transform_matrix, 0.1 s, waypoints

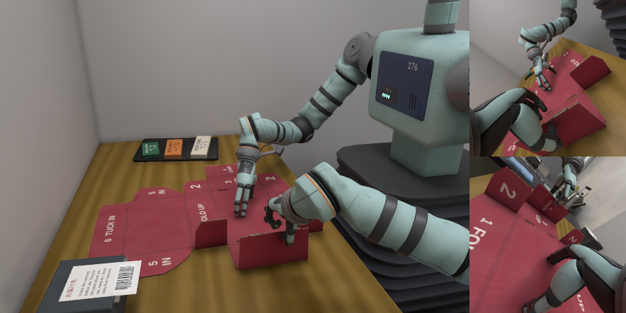R 447 -29 13, 2 2 -100, 47 88 3, 81, tips 13 -7 103, 18 86 105, 3 87 105. L 428 175 65, 5 -12 -99, -30 94 -13, 16, tips 13 -21 89, 14 -61 91, 5 -36 62. Base. Camera 620 701 481, -18 -90 -40, -98 19 0
right matrix: -0.884 0.467 0.022 0.447 0.467 0.884 0.019 -0.029 -0.011 0.027 -1.000 0.013; gripper: 0.081; thumb: 0.013 -0.007 0.103; index: 0.018 0.086 0.105; middle: 0.003 0.087 0.105
left matrix: -0.953 -0.300 0.045 0.428 -0.303 0.945 -0.124 0.175 -0.005 -0.131 -0.991 0.065; gripper: 0.016; thumb: 0.013 -0.021 0.089; index: 0.014 -0.061 0.091; middle: 0.005 -0.036 0.062
base: 0.000 0.000 0.000

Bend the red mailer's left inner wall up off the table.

right matrix: -0.884 0.467 0.014 0.447 0.467 0.884 0.023 -0.029 -0.002 0.027 -1.000 0.003; gripper: 0.066; thumb: 0.013 -0.003 0.104; middle: 0.005 0.086 0.106
left matrix: -0.986 -0.163 0.024 0.429 -0.165 0.977 -0.138 0.163 -0.001 -0.140 -0.990 0.058; gripper: 0.017; thumb: 0.013 -0.016 0.091; index: 0.015 -0.053 0.091
